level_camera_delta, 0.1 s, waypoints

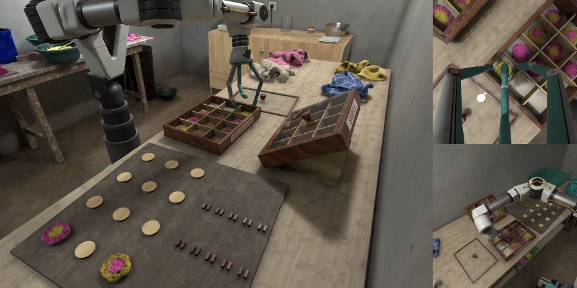R 96 414 874, 7 93 -35, -94 17 28, 59, tips 0 -38 200, 35 20 200, 27 -15 166. Base. Camera 472, -1 56 83, 100 1 0

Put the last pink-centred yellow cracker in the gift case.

R457480416510501502501t500500500i500500501m500500500 B500500500
